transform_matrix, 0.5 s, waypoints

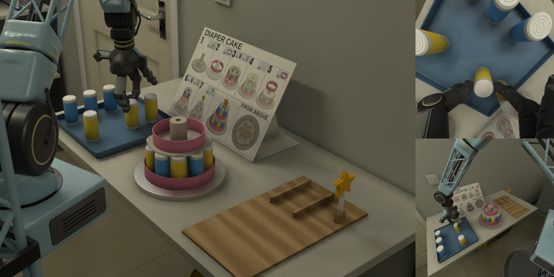R 708 308 97, 6 1 -100, 95 30 6, 37, tips 0 -34 176, 30 122 160, 0 27 178, -30 122 159. Base. Camera -499 -827 839, 72 51 -47, 57 -82 0
matrix: -0.298 0.953 0.060 0.708 0.955 0.297 0.013 0.308 -0.005 0.061 -0.998 0.097; gripper: 0.037; thumb: 0.000 -0.034 0.176; index: 0.030 0.122 0.160; middle: 0.000 0.027 0.178; ring: -0.030 0.122 0.159
base: 0.000 0.000 0.000

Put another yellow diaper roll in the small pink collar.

matrix: -0.291 0.955 0.057 0.700 0.957 0.291 0.013 0.287 -0.004 0.058 -0.998 0.159; gripper: 0.017; thumb: 0.000 -0.019 0.172; index: 0.030 0.108 0.170; middle: 0.000 0.007 0.172; ring: -0.030 0.109 0.170
